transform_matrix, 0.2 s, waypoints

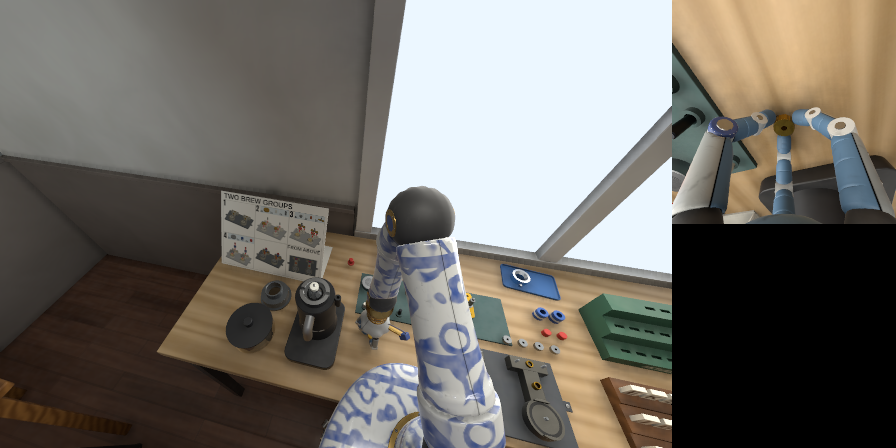R 344 128 15, 0 0 -100, -67 74 0, 24, tips 0 -20 146, 17 10 146, -18 10 146. Base. Camera 19 170 846, 68 16 -71, 23 -97 0
matrix: -0.745 -0.668 -0.001 0.344 -0.668 0.744 -0.003 0.128 0.002 -0.002 -1.000 0.015; gripper: 0.024; thumb: 0.000 -0.020 0.146; index: 0.017 0.010 0.146; middle: -0.018 0.010 0.146
base: 0.000 0.000 0.000

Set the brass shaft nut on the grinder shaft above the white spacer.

gripper: 0.017; thumb: 0.000 -0.018 0.146; index: 0.015 0.008 0.147; middle: -0.015 0.009 0.146
